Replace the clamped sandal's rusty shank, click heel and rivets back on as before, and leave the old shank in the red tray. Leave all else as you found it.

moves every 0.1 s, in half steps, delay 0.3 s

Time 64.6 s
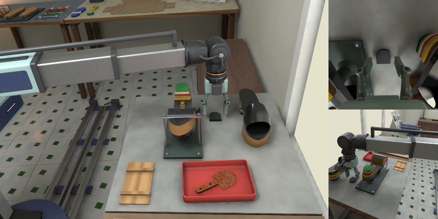C535 R533645457500600500600500494058e508587453

R500520500
R500516500
R500512500
R500508500
hold
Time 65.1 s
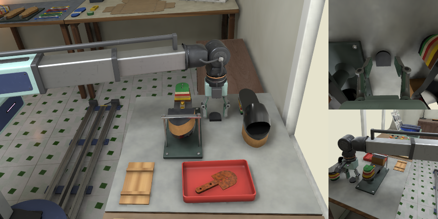C535 R533648457500600500600500494058e508590453

hold
R500500500500500500472
hold
hold
hold
hold
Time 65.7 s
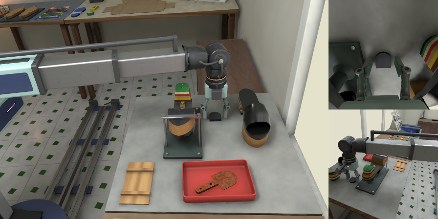C535 R533649457500600500600500494058e508591453

hold
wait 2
R500494500
R500484500
R501466498
R500448497
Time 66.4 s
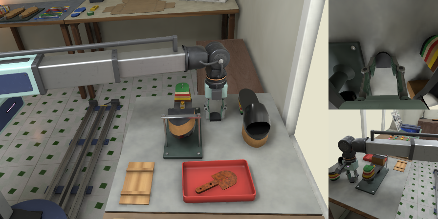C535 R533649457500600500600500494039e508591453

R501422496
R499400494
R500386493
R496384492
R481390496
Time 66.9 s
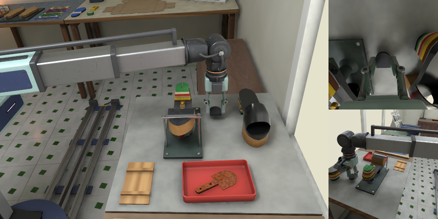C535 R533641456500600500600500494039e508584453

R460404500
R428430506
R404458511
R392486514
R394500516
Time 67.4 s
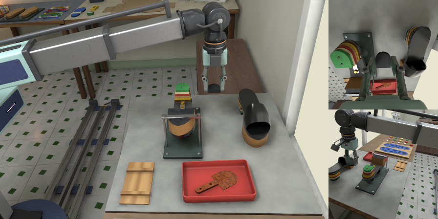C535 R530616455500600500600500494039e506563452

R416508512
R442508507
R472506504
R489504502
hold
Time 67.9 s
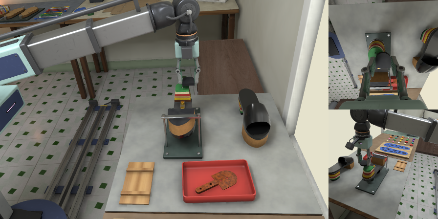C535 R509612458500600500600500494039e484559454

hold
hold
R500506500
R500512500
R500516500
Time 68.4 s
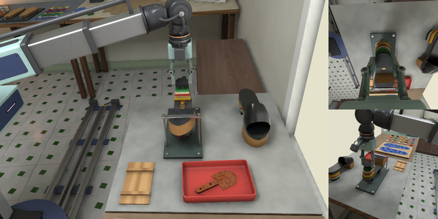C535 R505613459500600500600500494040e481560454

R500518500
R500518500
R500520500
R500526500
R500530500
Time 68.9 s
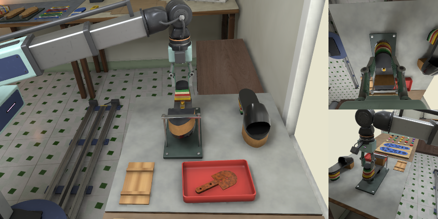C535 R505615459500600500600500494040e481562454

R500532500
hold
hold
R500520500
R500510500
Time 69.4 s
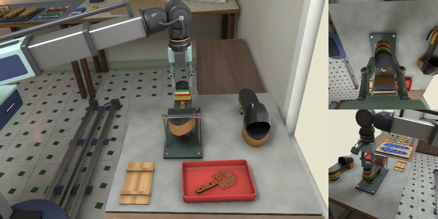C535 R505615459501600500600499494041e481562454

R500506500
R500502500
R500500500
R500498500502500501517
hold
hold
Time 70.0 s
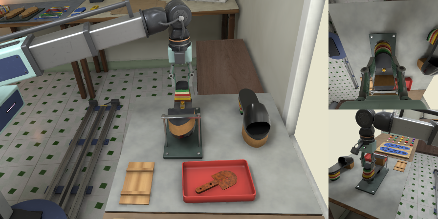C535 R505616459501600500600499494040e481562454

hold
R502498501499500502538
R500484500
R500462500
R500428500
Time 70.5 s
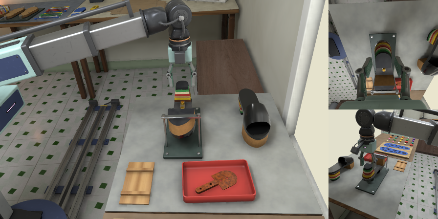C535 R505615459500600500600500493061e481562454

R500404500
R500408500
R499430502
R500462500
hold
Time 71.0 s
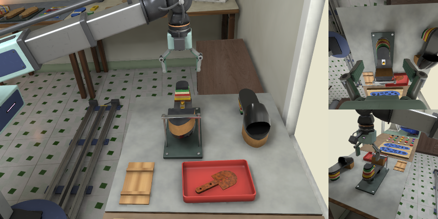C535 R505602459500600500600500493096e481553454

hold
R500502500
hold
hold
hold
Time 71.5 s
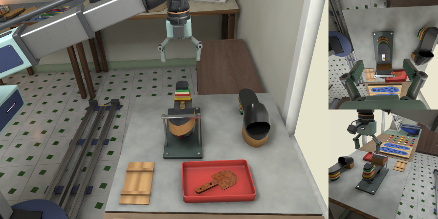C535 R505595459500600500600500493096e482544454

hold
hold
hold
hold
hold
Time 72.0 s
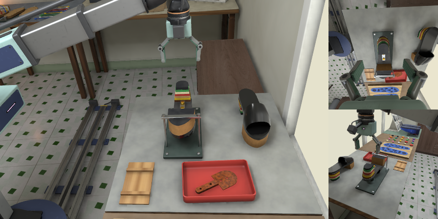C535 R505595459500600500600500493096e482545455

done
